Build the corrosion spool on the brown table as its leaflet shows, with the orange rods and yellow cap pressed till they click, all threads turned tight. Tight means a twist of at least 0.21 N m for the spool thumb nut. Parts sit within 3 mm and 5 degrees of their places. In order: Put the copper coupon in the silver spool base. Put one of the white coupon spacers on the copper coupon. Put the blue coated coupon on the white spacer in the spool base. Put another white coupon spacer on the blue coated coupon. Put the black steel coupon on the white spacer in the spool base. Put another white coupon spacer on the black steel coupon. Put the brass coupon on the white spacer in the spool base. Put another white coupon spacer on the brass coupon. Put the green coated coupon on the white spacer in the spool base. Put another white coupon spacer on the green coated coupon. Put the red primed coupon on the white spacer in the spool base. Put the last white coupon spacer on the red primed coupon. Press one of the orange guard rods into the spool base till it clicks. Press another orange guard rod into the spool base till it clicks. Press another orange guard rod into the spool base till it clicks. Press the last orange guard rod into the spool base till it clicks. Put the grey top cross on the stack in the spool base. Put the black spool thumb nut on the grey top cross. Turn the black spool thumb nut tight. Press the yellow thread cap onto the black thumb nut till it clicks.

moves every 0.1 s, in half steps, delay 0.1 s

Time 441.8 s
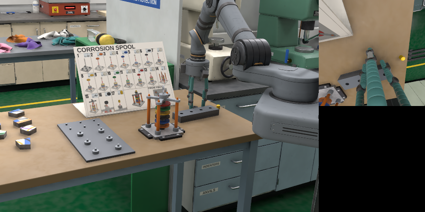C519 R543644681500600500550500587049e555530640

hold
hold
hold
hold
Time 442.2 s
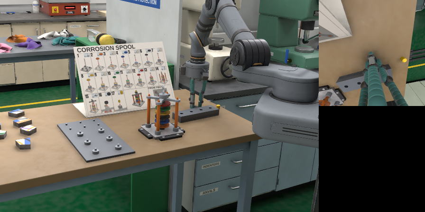C519 R543644681500600500550500587028e555530640

R500500500500500500492
R500496500
R499482498500490500500
R494466492500480500500
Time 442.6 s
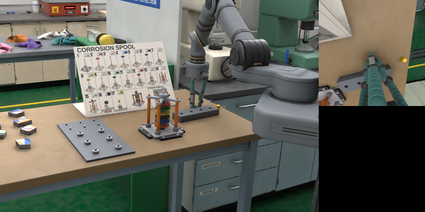C519 R542644681500600500550500587027e555530640

R487456478500472500500
R479452464499466498500
R473452455499462498500
R472452454497462500500
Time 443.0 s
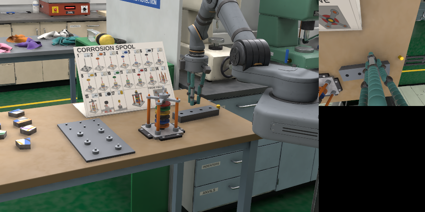C519 R540635677500600501532499595027e555523635

R473452455498462501500
R473450455498464501500
R475450454499464498500
R473452455499462498500
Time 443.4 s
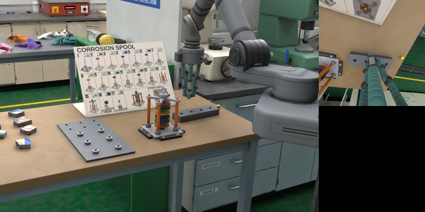C519 R534625667499600501504499600027e553514625

R472452454497462500500
R473452455497462500500
R473452455500462500500
R473452455500464500500
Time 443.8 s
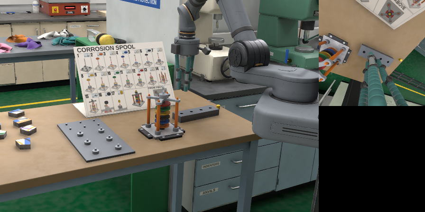C519 R527613656500600500472500596027e552506612

R473450455498464501500
R473450455497462500500
R473452455499462498500
R473454455499464498500
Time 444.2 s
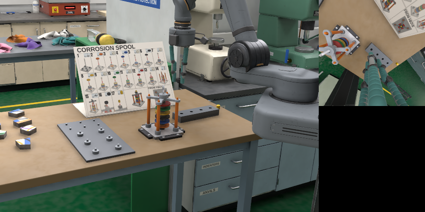C519 R522603648500600500450499587027e552502605

R472460454498464501500
R472466454498462501500
R472474451500462500500
R470482450500462500500
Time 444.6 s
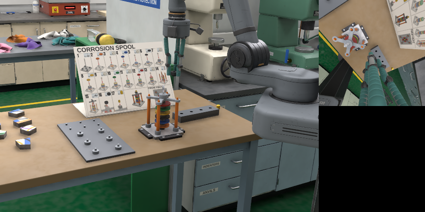C519 R516595638500600500428500569027e553499597

R469492446497464500500
R468502444497464500500
R466510443500462500500
R466516443501464502500
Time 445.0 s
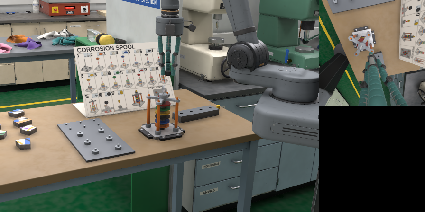C519 R509592627500600500412500547027e551499591

R471516452498470501500
R478514462498476501500
R485508476498484501500
R492504486500490500500
